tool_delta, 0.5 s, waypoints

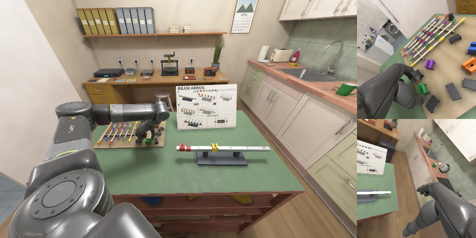R 374 35 176, 0 100 0, 62 0 79, 96, tips 15 -12 123, 21 106 124, 4 106 125, -13 107 122, -28 104 102. L -189 499 481, 0 100 0, 100 0 -9, 40, tips 15 -19 124, 24 -74 125, 6 -74 125, -10 -40 66, -21 -39 60. Base. Head 38 36. Camera 554, -1 61 79, 100 2 0

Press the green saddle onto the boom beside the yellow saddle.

R500500500 L500502519500500500501t500500500i500500500m500501500r500500500l500500500 B500500500
